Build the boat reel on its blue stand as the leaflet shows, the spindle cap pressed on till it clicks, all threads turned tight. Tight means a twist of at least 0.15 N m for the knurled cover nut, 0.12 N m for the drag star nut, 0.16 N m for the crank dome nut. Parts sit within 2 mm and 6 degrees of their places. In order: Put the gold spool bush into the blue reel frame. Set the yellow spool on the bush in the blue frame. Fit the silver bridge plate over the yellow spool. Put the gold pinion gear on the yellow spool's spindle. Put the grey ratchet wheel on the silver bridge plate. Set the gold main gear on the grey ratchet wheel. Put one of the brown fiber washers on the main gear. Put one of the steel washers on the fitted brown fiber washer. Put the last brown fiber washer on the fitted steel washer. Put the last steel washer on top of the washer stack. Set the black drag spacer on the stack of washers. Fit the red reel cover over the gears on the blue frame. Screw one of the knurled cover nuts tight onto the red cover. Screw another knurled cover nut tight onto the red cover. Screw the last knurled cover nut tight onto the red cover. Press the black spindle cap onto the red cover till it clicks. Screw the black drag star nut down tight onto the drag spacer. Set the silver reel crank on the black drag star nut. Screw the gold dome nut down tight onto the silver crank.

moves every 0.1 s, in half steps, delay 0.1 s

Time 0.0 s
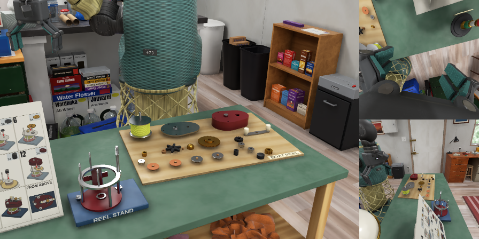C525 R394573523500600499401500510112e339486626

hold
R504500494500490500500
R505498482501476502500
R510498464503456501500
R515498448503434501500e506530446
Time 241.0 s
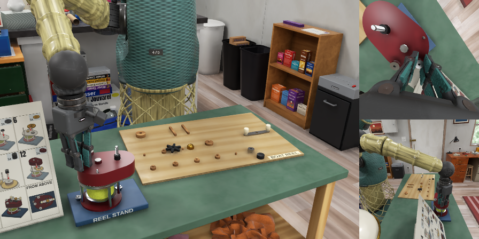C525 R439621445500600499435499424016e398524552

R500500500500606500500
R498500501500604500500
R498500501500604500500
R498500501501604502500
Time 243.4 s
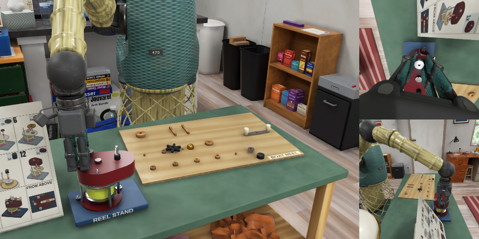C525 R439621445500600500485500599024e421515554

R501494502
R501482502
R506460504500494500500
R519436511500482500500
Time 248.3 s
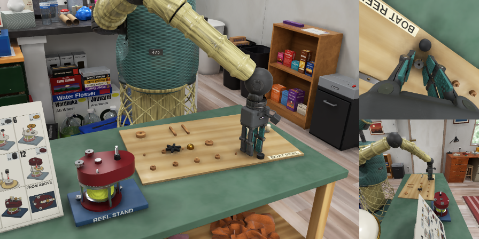C525 R564652519500600499417500444030e469529557

R500500500
hold
hold
hold
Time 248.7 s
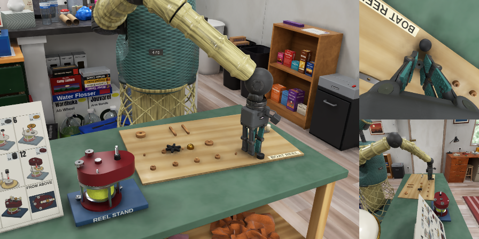C525 R564652519500600499417500444017e469529557

hold
R500488500
R500472500500498500500
R494446496500486500500
R484428490500472500500
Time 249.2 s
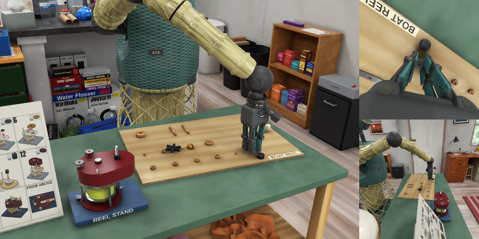C525 R563648519500600499418500442017e467526558

R467420476501462502500e443472492
R450422464501456502500
R435434451502452499500
R428444446502452499500
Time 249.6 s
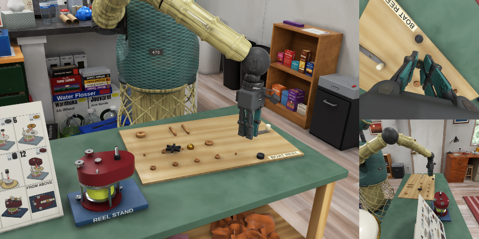C525 R557633514500600499435499424017e458521556

R423452446501452502500e421500482
R420460443499452503500
R419466441500454500500
R418468439500454500500
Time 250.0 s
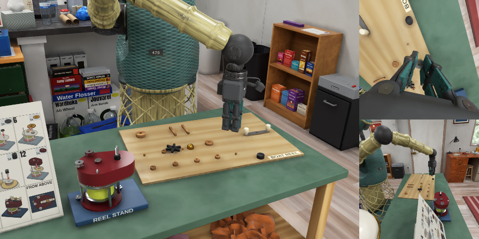C525 R538622501500600499471499404017e436520552

R418474439501452502500e431516486
R417476437501452502500e430520487
R417476437500452500500e433518490
R416476440498452501500e437516494
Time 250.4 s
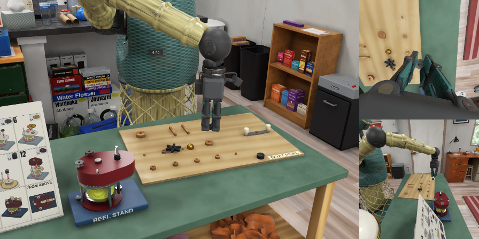C525 R522617489500600500501500400017e425523550

R416476440498452501500
R417476437500454500500
R417476437500454500500
R416478440500452500500e454520495
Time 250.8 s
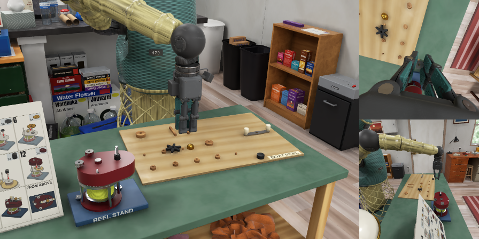C525 R504611476500600500536500407017e412526549

R416478440498452501500e455524495
R417480437498452501500e463524496
R417482437498452501500e468522498
R415484438499452503500e474522497
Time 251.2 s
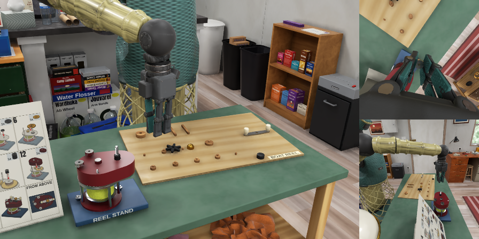C525 R485607463500600499566499425017e402531548

R415490438499452503500
R415496438500452500500
R415510438500452500500
R421524440498454501500
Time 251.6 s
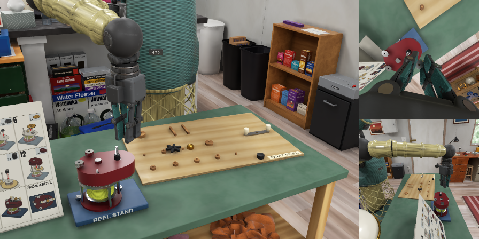C525 R465605448500600500590500457017e397538547

R438544452498456501500e492546488
R456556468498462501500e492548488
R476552482498472501500
R493534494498484501500
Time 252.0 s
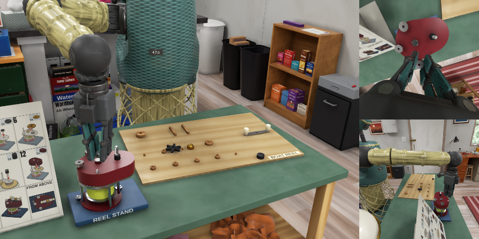C525 R453613439500600500599500483017e396546545

R502514499
R503504501500498500500
hold
hold
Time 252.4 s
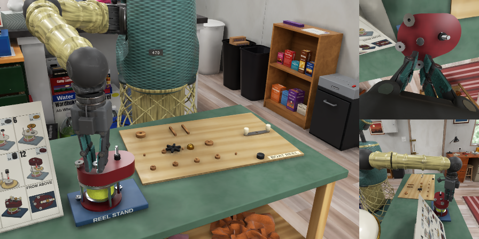C525 R451618438500600499600500491017e396548545

hold
R501500502
R501502502
R501504502
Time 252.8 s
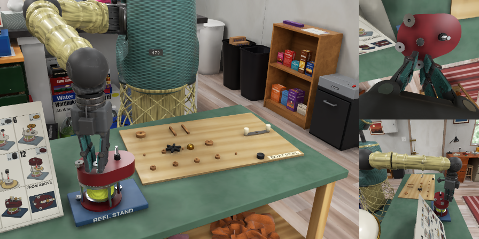C525 R451618439500600499600500491017e395548545

R500504500
R500504500
R503504501
R501504502
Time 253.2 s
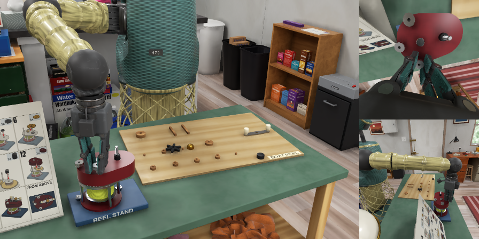C525 R451619439500600500600500491017e395549545

R500504500
R500504500
R503504501
R501504502
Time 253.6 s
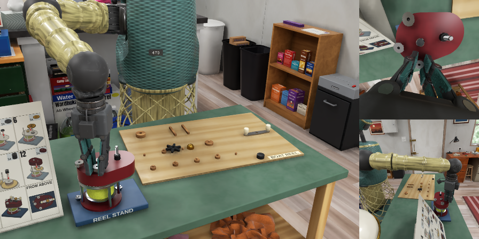C525 R451620439500600500600500491017e395549545

R500506500
R500498500
hold
hold
hold
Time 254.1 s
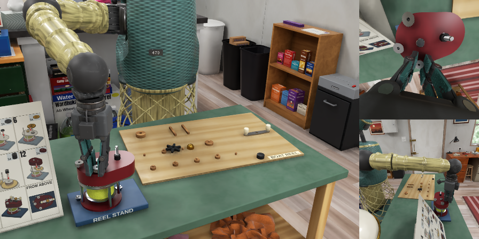C525 R451621439500600500600500491017e395549545

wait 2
R502500499498516501500
R502500499498536501500
R500500500500564500500e514474502
R500500500500590500500
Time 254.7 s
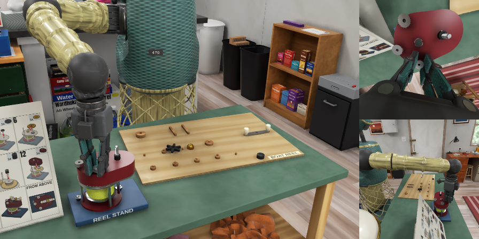C525 R451621439500600499598500479017e396549545

R500500500501604502500
R500500500500606500500
R500500500500606500500e510484502
R500500500501606502500
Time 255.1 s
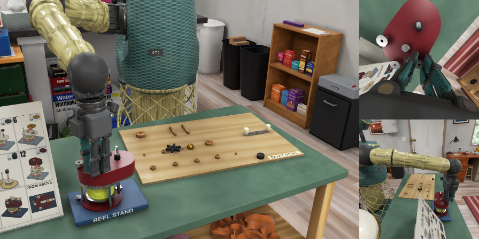C525 R452621439500600499559499419016e399543546

R500500500500606500500e510486502
R500500500500604500500
R498500501500604500500e511488499
R498500501500606500500
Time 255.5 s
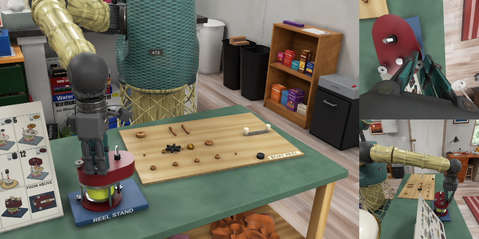C525 R452621439500600499476499403016e402539546

R498500501500606500500
R499500503500606500500e512486501
R499500503500606500500
R499500503502608499500
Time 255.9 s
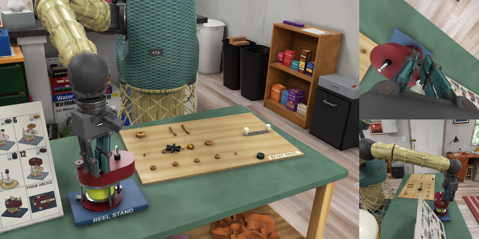C525 R452621438500600499420499441016e404536547

R499500503502610499500
R499500503503610501500e519488502
R499500503503612501500
R499500503500610500500
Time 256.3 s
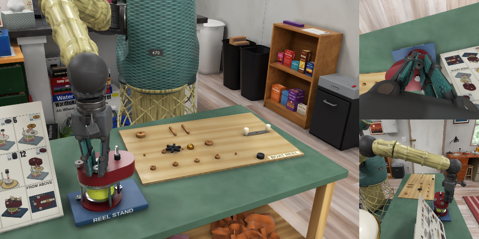C525 R452621438500600499402500517016e408533547

R499500503500610500500
R499500503500612500500e521486501
R499500503500612500500
R499500503502610499500
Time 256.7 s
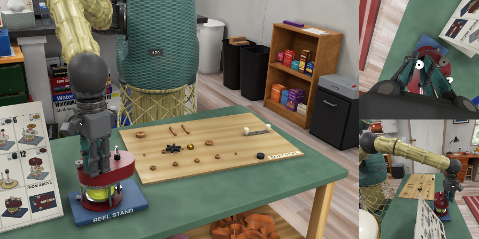C525 R452621438500600499455501589016e414528548

R499500503500610500500
R499500503500610500500e528486502
R499500503501602502500
R499500503501586502500
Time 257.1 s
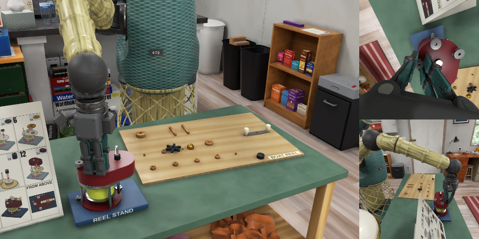C525 R452621438500600499534501594016e420525549

R499500503500560500500
R498500501500530500500
hold
hold
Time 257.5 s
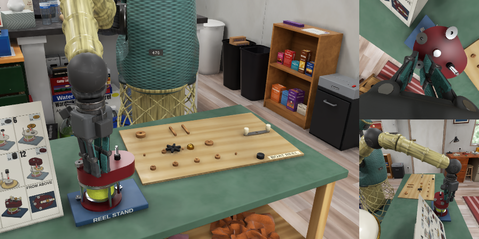C525 R452621439500600499565501576016e423524550

R500500500501498502510
R500500500501498502508
hold
R501500502
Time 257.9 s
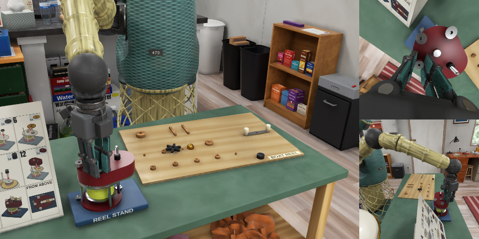C525 R451621438499600499565501576024e423524550

R501500502500498500500
R501498502500486500500
R500498500500468500500e484504499
R500500500500438500500
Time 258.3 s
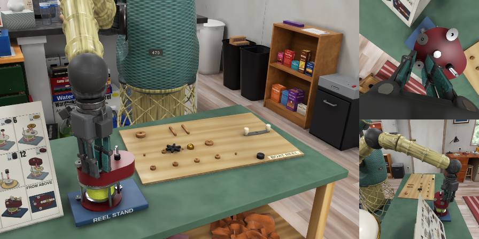C525 R451621439499600499560501580024e423524550

R500500500500410500500
R503500501500398500500
R503498501500394500500e469516495
R500500500500394500500
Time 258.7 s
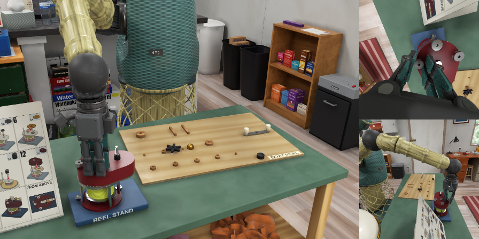C525 R452621439499600499488501599024e416527549

R498500501500394500500
R500500500500394500500e473516495
R503498501500394500500
R500500500500394500500
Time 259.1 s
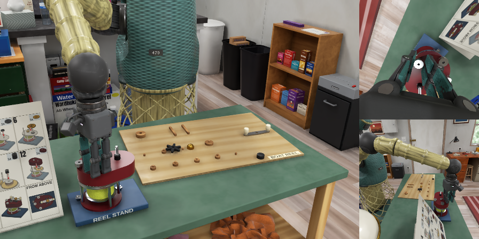C525 R452621439500600499428501569024e412529548

R500500500500394500500e478520495
R501500502501394502500
R501498502501396502500
R502498499500396500500e480520496
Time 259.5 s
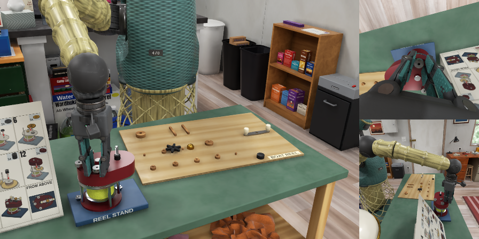C525 R451621439499600499400499497024e407533547

R500500500500394500500
R500502500500394500500
R500500500500394500500
R503498501500394500500e483518497
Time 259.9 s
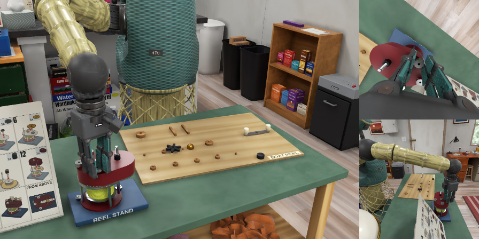C525 R451621439500600499431499427024e404537546

R501500502500394500500
R500500500500394500500
R500500500500394500500e488518497
R503498501500394500500
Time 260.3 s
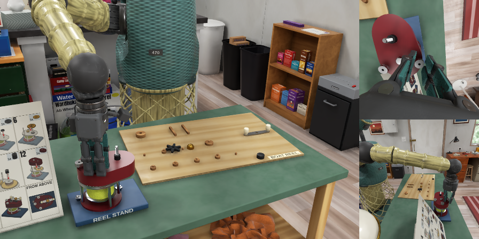C525 R451621439500600499504499400024e401540546

R500500500500394500500
R500498500498394501500e488516497
R503498501500394500500
R501500502500394500500
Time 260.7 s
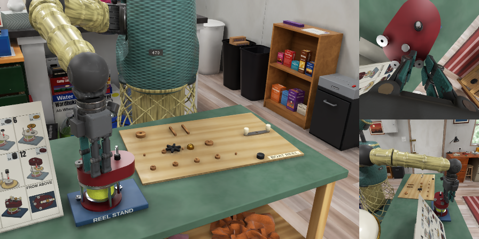C525 R452621439500600499573500432024e398543545

R500500500500398500500e490514498
R500500500500420500500
R500500500500448500500
R500500500500474500500
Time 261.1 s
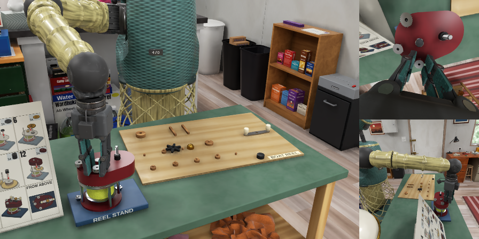C525 R451621439500600499600500491024e397546545

hold
hold
R501500502500500500484
hold
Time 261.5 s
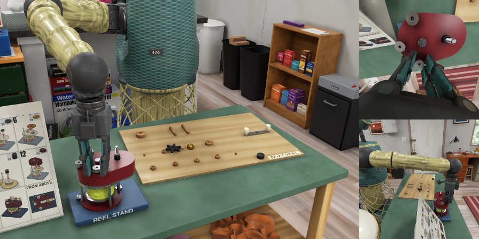C525 R451621439500600499600500499024e397547545

hold
hold
R500500500500504500500
R503500501500540500500e520470504
R501500502500582500500e530450508
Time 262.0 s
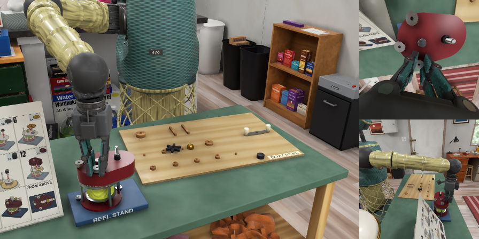C525 R451621439500600499600500498016e397547545

R501500502501602502500
R500500500501606502500
R500500500500608500500
R500500500500608500500e512486503
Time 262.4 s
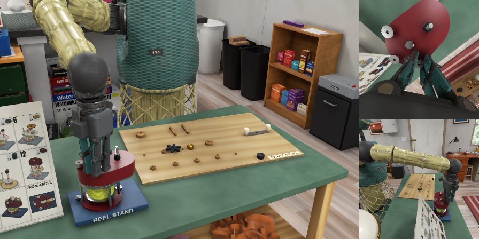C525 R452621439500600499576500435016e402539546

R500500500501608502500
R499500503500608500500
R499500503500608500500
R499500503501606502500e517486503
